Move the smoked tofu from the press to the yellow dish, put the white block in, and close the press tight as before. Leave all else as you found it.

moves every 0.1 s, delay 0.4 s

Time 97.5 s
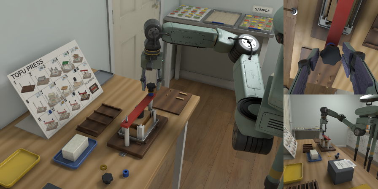C532 R514654510501600500404501527047e603611505

R500500500500557500500e500503501
R500499500500558500500e501497498
R500500500500558500500e500502501
R500500500500557500500e500501501
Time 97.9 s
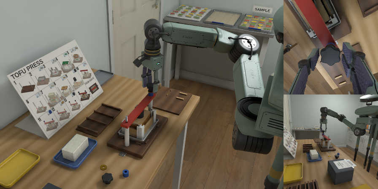C532 R514655510500600500453500588047e603611506

R500501500500557500500e500504502
R500500500500558500500e499500500
R500500500500557500500e500501500
R499500500500556500500e501498499
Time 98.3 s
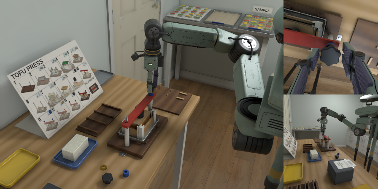C532 R514654510500600500532500595047e603611506

R500500500500558500500e500500500
R500500500500557500500e500498499
R500500500500557500500e500500500
R500500500500557500500e500498499
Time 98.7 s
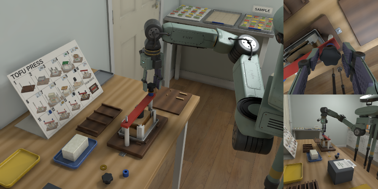C532 R514655510500600500591500542047e603611506

R500500500500555500500e500502501
R500500500500542500500
R500500500500527500500
R500500500500514500500
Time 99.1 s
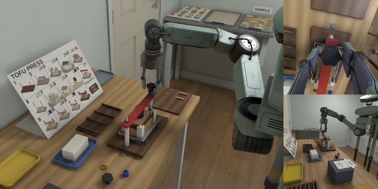C532 R514655510500600500593500463047e603611506

hold
hold
R500500500500499500479
hold
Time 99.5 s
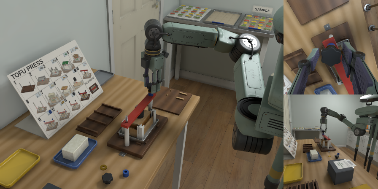C532 R514655510500600500561500420047e603610505

hold
hold
hold
hold
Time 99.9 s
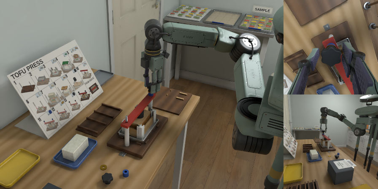C532 R514655510499600500560500420046e603609505

hold
hold
R500500501500485500500
R500500501500468500500e497514507
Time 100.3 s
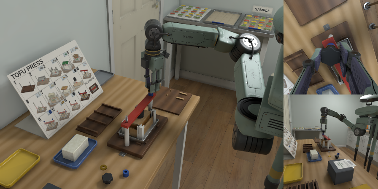C532 R514655509499600500560500420035e603610505

R500500501500455500500
R500500500500448500500
R500500500500444500500
R500499501500443500500
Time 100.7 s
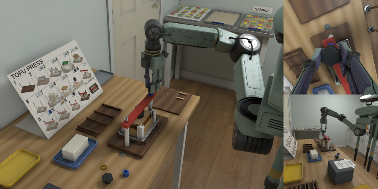C532 R514655509500600500570500429035e603610505

R500499501500444500500e498506503
R500499501500443500500
R500499500500444500500e500497499
R500499500500444500500
